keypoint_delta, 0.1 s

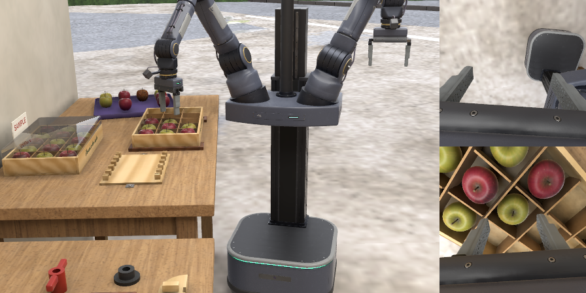R -195 485 1946, 0 100 0, -70 0 71, 66. L 585 327 1921, 0 100 0, -97 0 26, 110. Base. Camera 578, -1 31 95, 100 3 0

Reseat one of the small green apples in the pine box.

R500505505501500501501499501 L500500500 B500500500
